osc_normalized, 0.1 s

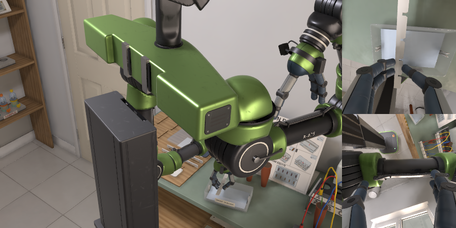R 244 -237 1645, 0 0 -100, 100 0 0, 126, tips 0 -75 146, 12 74 147, -12 74 147. L 437 223 936, -2 3 -100, 56 -83 -4, 12, tips 0 14 145, 12 -15 146, -12 -14 147. Base. Camera -432 -760 2128, 45 72 -54, 85 -53 0

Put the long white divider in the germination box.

[0.000, 0.000, 0.000, 0.000, 0.000, 0.000, -1.00, 0.000, 0.000, 0.000, 0.000, 0.000, 0.000, 0.000, 0.000, 0.000, 0.001, 0.001, -0.042, 0.000, 0.000, 0.000, 1.00, 0.000, 0.000, 0.000, 0.000, 0.000, 0.000, 0.000, 0.000, 0.000, 0.000, 0.000, 0.000]
